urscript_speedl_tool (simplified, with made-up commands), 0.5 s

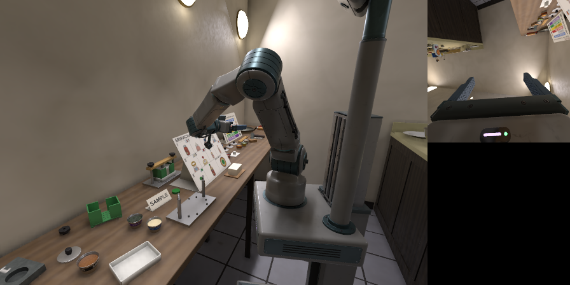R 90 176 917, 71 12 70, -70 -3 71, 110. Base. Camera 516, 0 27 96, 100 1 0

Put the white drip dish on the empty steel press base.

speedl(in_tool([-0.034, 0.062, -0.019, -0.40, 0.08, -0.26]), a=5)
rq_move(0)
set_base([0.000, 0.000, 0.000])
